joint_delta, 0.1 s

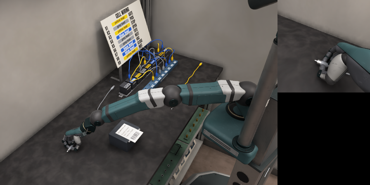R joints -53 83 32 21 41, 536 686 -2, -17 43 -89, 93 36 0, 1, tips 18 34 106, 20 56 107, 7 43 70. Torso joints 659. Base. Camera -303 957 1027, 59 -51 -63, -66 -76 0

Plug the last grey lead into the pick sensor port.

R501464530505499499t501508496i501492496m500500498 B500500500
